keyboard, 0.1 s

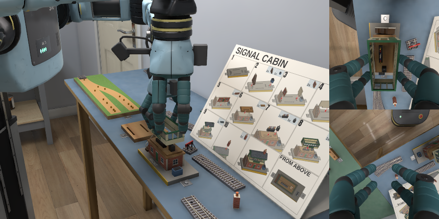R 10 218 494, 0 100 0, 5 0 100, 27, tips 19 -22 131, 19 22 131, -19 22 131, -19 -22 131. L 0 340 737, -1 100 -1, 89 2 46, 45, tips 19 30 131, 19 -31 131, -19 -31 131, -19 30 131. Base. Camera 1310, 0 38 93, 100 1 0

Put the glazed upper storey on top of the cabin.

R> x1 L> f4 w1 k1 j1 x15
